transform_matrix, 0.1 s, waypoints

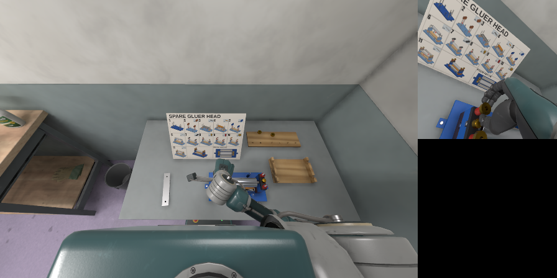R 305 -47 166, 0 1 -100, 97 -22 0, 20, tips 13 29 124, 23 64 125, 6 62 124, -10 42 56, -22 42 51. Base. Head 0 60. Camera 117 -4 796, 51 0 -86, 0 -100 0
matrix: 0.224 0.975 -0.001 0.305 0.975 -0.224 0.009 -0.047 0.009 -0.003 -1.000 0.166; gripper: 0.020; thumb: 0.013 0.029 0.124; index: 0.023 0.064 0.125; middle: 0.006 0.062 0.124; ring: -0.010 0.042 0.056; little: -0.022 0.042 0.051
base: 0.000 0.000 0.000
head: -0.001 1.040

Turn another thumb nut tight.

matrix: -0.517 0.856 -0.001 0.305 0.856 0.517 -0.003 -0.047 -0.002 -0.002 -1.000 0.166; gripper: 0.031; thumb: 0.015 0.023 0.124; index: 0.023 0.071 0.125; middle: 0.006 0.069 0.125; ring: -0.010 0.042 0.058; little: -0.021 0.041 0.054
head: -0.015 1.036
